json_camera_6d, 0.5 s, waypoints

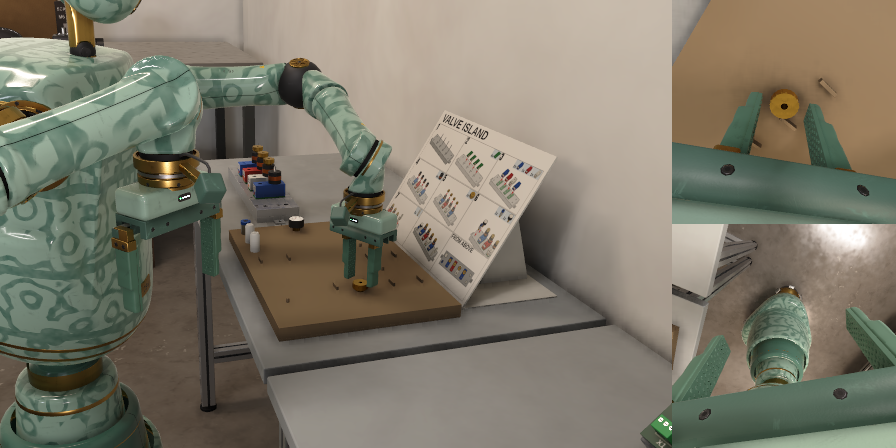R -186 66 798, -3 94 34, -55 27 -79, 110. L 43 88 1204, -3 94 34, -74 -25 63, 41. Base. Camera 520, 3 -94 -34
{"right": {"position": [-0.186, 0.066, 0.798], "rotation": [0.832, 0.210, -0.514, -0.554, 0.271, -0.787], "gripper": 0.110}, "left": {"position": [0.043, 0.088, 1.204], "rotation": [-0.672, 0.234, -0.703, -0.740, -0.246, 0.626], "gripper": 0.041}, "base": [0.000, 0.000, 0.000]}

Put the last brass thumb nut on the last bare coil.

{"right": {"position": [-0.186, 0.066, 0.798], "rotation": [0.832, 0.210, -0.514, -0.554, 0.271, -0.787], "gripper": 0.110}, "left": {"position": [0.042, 0.096, 1.206], "rotation": [-0.665, 0.237, -0.708, -0.746, -0.242, 0.620], "gripper": 0.001}, "base": [0.000, 0.000, 0.000]}
